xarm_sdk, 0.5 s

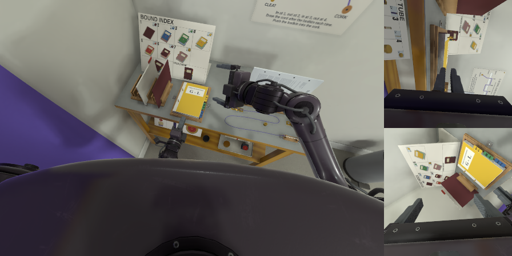R 502 -65 280, 67 56 -50, -60 0 -80, 110. L 461 76 46, 98 -21 -7, 7 -2 100, 10. Base. Camera 113 4 707, 42 3 -91, 8 -100 0
right.set_servo_cartesian([502.0, -65.4, 280.3, -122.0, 19.7, -62.0])
right.set_gripper_position(850)
left.set_servo_cartesian([460.8, 76.1, 46.5, 94.0, -0.1, 77.9])
left.set_gripper_position(80)
base.move(0.0, 0.0, 0.0)

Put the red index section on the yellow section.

right.set_servo_cartesian([502.4, -65.7, 280.1, -122.0, 19.6, -62.0])
left.set_servo_cartesian([457.6, 81.1, 46.7, 93.9, 1.2, 77.9])
base.move(0.1, 0.1, 0.0)
